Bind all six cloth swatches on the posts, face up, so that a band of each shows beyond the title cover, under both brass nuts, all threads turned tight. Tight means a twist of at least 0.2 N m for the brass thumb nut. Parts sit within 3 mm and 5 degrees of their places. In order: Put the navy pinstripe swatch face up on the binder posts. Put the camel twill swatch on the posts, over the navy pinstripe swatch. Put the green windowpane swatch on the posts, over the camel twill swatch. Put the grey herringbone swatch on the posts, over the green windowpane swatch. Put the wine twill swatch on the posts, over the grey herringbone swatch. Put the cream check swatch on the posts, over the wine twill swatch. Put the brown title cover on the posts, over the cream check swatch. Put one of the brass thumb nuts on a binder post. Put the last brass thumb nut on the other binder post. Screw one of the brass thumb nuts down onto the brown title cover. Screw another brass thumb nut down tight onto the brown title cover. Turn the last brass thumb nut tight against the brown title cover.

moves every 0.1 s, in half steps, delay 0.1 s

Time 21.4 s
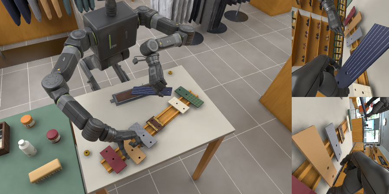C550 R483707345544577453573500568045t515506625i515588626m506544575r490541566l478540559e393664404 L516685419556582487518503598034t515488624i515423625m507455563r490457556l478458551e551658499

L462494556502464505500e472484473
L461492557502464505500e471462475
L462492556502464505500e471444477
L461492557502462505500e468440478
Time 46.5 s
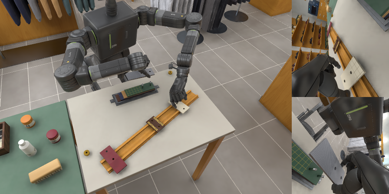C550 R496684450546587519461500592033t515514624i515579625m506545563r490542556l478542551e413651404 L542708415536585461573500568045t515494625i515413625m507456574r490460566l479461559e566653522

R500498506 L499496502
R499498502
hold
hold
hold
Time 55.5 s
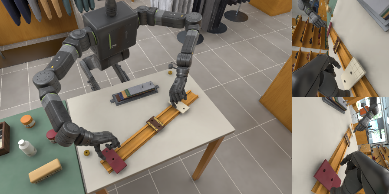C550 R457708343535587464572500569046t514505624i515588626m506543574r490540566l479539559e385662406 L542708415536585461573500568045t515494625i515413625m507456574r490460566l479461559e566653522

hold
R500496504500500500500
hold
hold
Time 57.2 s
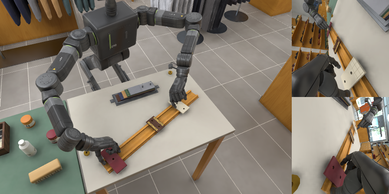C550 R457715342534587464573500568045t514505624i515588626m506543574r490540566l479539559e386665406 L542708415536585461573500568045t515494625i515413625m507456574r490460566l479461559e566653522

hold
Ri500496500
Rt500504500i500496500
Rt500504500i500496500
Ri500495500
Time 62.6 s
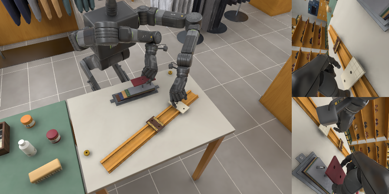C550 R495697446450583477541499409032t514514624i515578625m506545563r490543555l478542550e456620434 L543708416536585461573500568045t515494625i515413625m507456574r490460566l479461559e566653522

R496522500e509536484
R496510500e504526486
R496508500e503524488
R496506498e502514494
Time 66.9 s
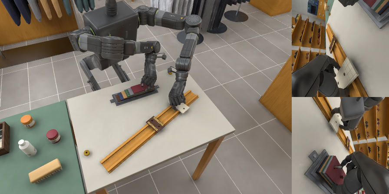C550 R494708446450583476541498409032t514514624i515578625m506545563r490543555l478542550e459631431 L542715415536585462573500569034t515488625i515422626m507456572r490460565l479461558e565656521

Lt502478497i502520496m500500497l501500497
Rt501512499i502489499 Lt502477496i503523495m500500497r500500497l501500497
Rt500500499i500499500e499512493 Lt501477496m500500497r500500497
R497496501t500499500i500501500 Li502522495m500500497l500500498
R497494501t500498500i500501500 Lm500500497r499500497l500500498
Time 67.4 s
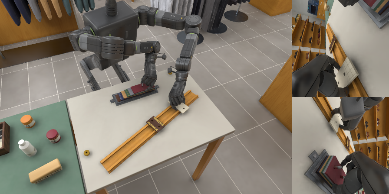C550 R494709446450583476541498409034t514513624i515580626m506545563r490543555l478542550e459632430 L542715415536585461573500569032t515487624i516423625m507456569r491460561l480461555e566657521

R496482500i500501500
R496470500t500498500i500502500 Lm500500497r500499497l500499498
R499450497500498500500t501493500i500508500m500499504r500498504l500499503e483462504
R500434494500494500500t501494500m500498507e477432519
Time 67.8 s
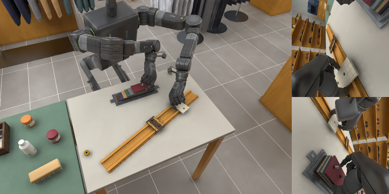C550 R494705446450583476541498409038t514511624i515582626m506545563r490543556l478542551e457629430 L542715415536585462573500569032t515487624i515423625m507456565r490460558l479460553e566656521

R501438487500484500500t501496500i500505500m500499509r500498507l501498506e468428515 Lm500499498r499499499l500499499
R501462477500472500500i500501500r500500504l501499503e465454501
R502486468502466501500m500501504r500500504
R502500464502464501500m500501503r500500502l500500502 Lr500499499l500499499
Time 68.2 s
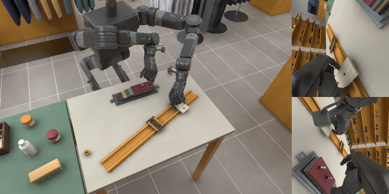C550 R495695442454583470553499415045t515505624i515588626m506543572r490541562l479539556e450618431 L542714415536585461573500569032t515487624i515423625m507455563r490459557l478459552e566657521

R504500465500462500500m500500502r500500502
R503500467500462500500r500500502e457510463
R503500467500462500500l500500502
R504500465501462498500r500499501
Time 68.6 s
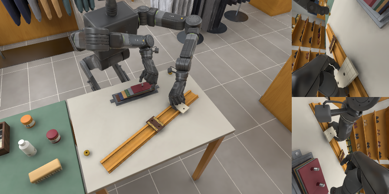C550 R497695434462583459573500432045t515505624i515588626m506543574r490541565l478539558e441619423 L542715415536585461573500569033t515487624i515423625m507455563r490458556l478458551e566656521

R503502467501462498500r500499501
R501500466500462500500l501500501
R501500466500464500500
R504500465500464500500
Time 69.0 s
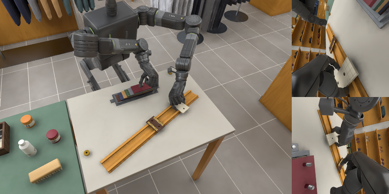C550 R498696427475583451589500454045t515505624i515588626m506543574r490540566l479539559e430621417 L542715415536585462573500569033t515487624i515423625m507455563r490458556l478458551e566656521

R504502465502462501500 L499494502
R502502464503462499500e436512478 L499490502
R502500464501464498500e437512480 L499478502
R502498464501464498500 L497460501
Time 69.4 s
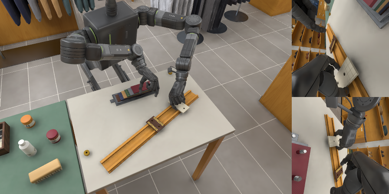C550 R500696419488584447598500478045t515505624i515588626m506543574r490540566l479539560e417623413 L542714415536585462573500569033t515487624i515423625m507455563r490458556l478458551e566656521

R504500465500462500500 L497438503
R504500465500462500500 L497414503e498458504
R504502465502462501500 L488404508500492500500e496444505
R503500462502462501500 L472408516500480500500
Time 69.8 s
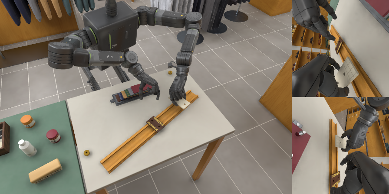C550 R501697412502584446600501505045t515505624i515588626m506543574r490540566l479539560e406627410 L542700415536585462573500569033t515487624i515423625m507455563r490458556l478458551e566648522

R503500462500462500500 L458430524500470500500
R504500465501464498500e466514494 L452456528501466498500
R504500465501464498500e474520494 L451474529500464500500
R505504463500462500500e480526492 L451484529500462500500
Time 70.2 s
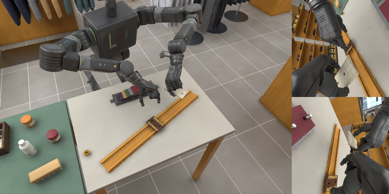C550 R503697404516585449595500530045t515505624i515588626m506543574r490540566l479539560e399629409 L534688420544585470557499582033t515487624i515423625m507455563r490458556l478458551e563637522

R505508461500462500500e486540488 L451492529500464500500
R507512457500462500500e490556483 L449492529500462500500
R505522457500462500500 L449494529500462500500
R506534455500460500500 L449494529500462500500
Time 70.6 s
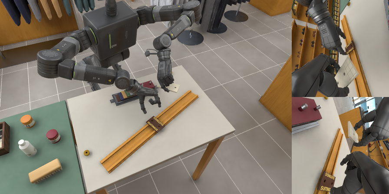C550 R504700395528585455584500554045t515505624i515588626m506543574r490540566l479539560e397640406 L524686426550585482534500594033t515487624i515423625m507455563r490458556l478458551e558632515

R506538459500466500500 L454492528500464500500
R506536470500474500500 L453492530500464500500
R504524484498484499500 L453492530500464500500e455474457
L452494532500462500500e447474454
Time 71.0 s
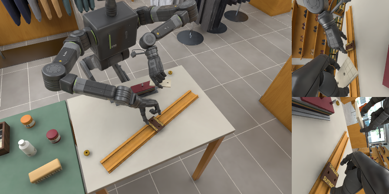C550 R506708388537585463571500570045t515505624i515588626m506543574r490540566l479539560e399652404 L514685432553584495509500600033t515487624i515423625m507455563r490458556l478458551e550628507

L453494530500462500500
L453494530500464500500
L454494528500464500500
R501498503 L454494528500464500500
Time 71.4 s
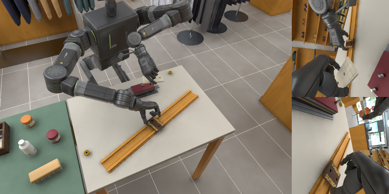C550 R506708387538585463570500572045t515505624i515588626m506543574r490540566l479539560e399652404 L505684438553585509483500598033t515487624i515423625m507455563r490458556l478458551e539624498

L459494526500468500500
L469494522500474500500t500478496r500499500
L480496516502482501500
hold
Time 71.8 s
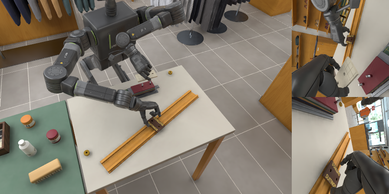C550 R506708387538585463570500571045t515505624i515588626m506543574r490540566l479539560e399652404 L497684443550585520462501593032t514487624i515423625m507455563r490458556l478458551e531624493

hold
hold
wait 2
R503496503 L503498503
hold
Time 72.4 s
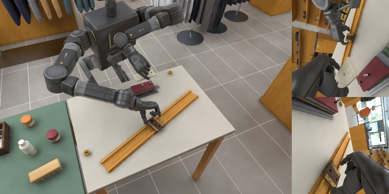C550 R506708387538585463570500572045t515505624i515588626m506543574r490540566l479539560e399652404 L496684443549585521460500592032t513487624i515423625m507455563r490457556l478458551e531624492

hold
hold
hold
L497524507496500500500
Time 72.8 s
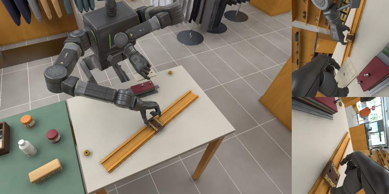C550 R506708387538585463570500572045t515505624i515588626m506543574r490540566l479539560e399652404 L497684443549585521460500592032t513487624i515423625m507455563r490457556l478458551e531624493

L495550511492498503500
L492568514492498503500e510558480
L492562514492498503500e516574478
L495548511e511564483
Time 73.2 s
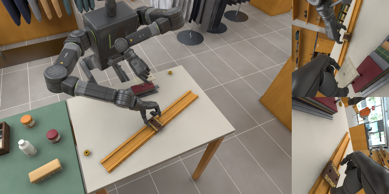C550 R506708387538585463570500571045t515505624i515588626m506543574r490540566l479539560e399652404 L495696445547586518459503591032t513487624i515423625m507455563r490457556l478458551e533634489

L500530506t503477496e508544490
L501516503
L499508502
L501506503
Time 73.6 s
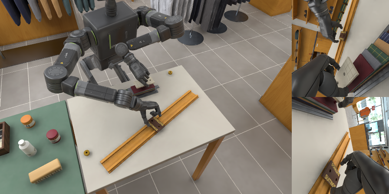C550 R506708387538585463570500572045t515505624i515588626m506543574r490540566l479539560e399652404 L495700446547587517459504591032t514487624i515423625m507455563r490457556l478458551e534640488

L503506503
L503506503
L503506503e505522498
L501506503
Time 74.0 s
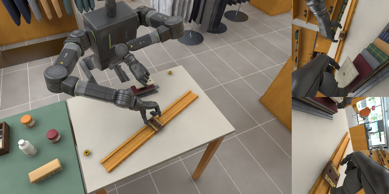C550 R506708388538585463570500571045t515505624i515588626m506543574r490540566l479539560e399652404 L495701446547587517459504591032t514487624i514423625m507455563r490457556l478458551e534641488

hold
hold
L503496503
L503488503
L503488503
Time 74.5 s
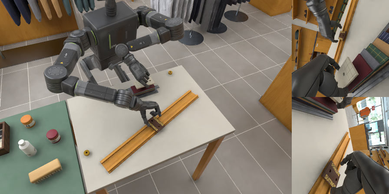C550 R506708387538585463570500572045t515505624i515588626m506543574r490540566l479539560e399653404 L495701446547587517459504591032t514487624i515423625m507455563r490457556l478458551e535642488

hold
L498498504
L499502502
L501506503
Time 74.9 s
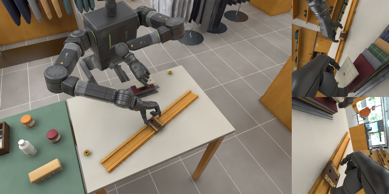C550 R506708388538585463570500572045t515505624i515588626m506543574r490540566l479539560e399652404 L495700446547587517459504591033t515487624i515423625m507455563r490457556l478458551e535642488

L506508502
L503508503
L501506503
hold
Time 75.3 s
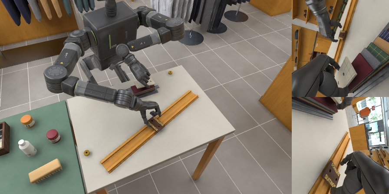C550 R506708387538585463570500571045t515505624i515588626m506543574r490540566l479539560e399652404 L496702446547587517459504591033t515487624i515423625m507455563r490457556l478458551e535643488

hold
hold
R505504498500504500500 L500502504490500502500e504486506
R509510493500508500500 L501506507484500506500e502474510
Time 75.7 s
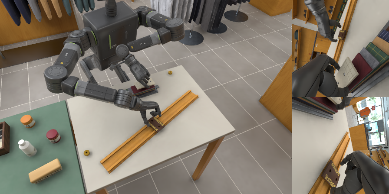C550 R506708387538585463570500571045t515505624i515588626m506543574r490540566l479539560e399652404 L496703446547587517459504591033t514487624i515423625m507455563r490457556l478458551e535642488

R509520495 L501512507487500505500
R504526502 L500516504
R499524502 L501512503t501477496
R499514502
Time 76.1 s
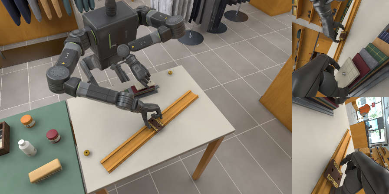C550 R507713386536585462572500569045t515505624i515588626m506543574r490540566l479539560e401654404 L496706446544589510459510591033t515487624i515423625m507455563r490457556l478458551e536641489

R499506502
hold
hold
hold
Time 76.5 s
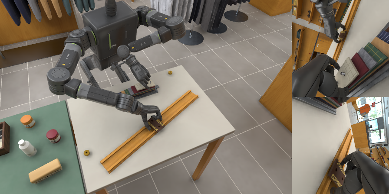C550 R507715386536585462572500569045t515505624i515588626m506543574r490540566l479539560e401655403 L496706446544589510459510591032t514487624i515423625m507455563r490457556l478458551e536641489

R501496503500502500500t500505500i500496500 L500504500508500497500e494514493
L498510499516500494500e492530488
Rt500505500 L498508499e494530489
Rt500504500i500496500
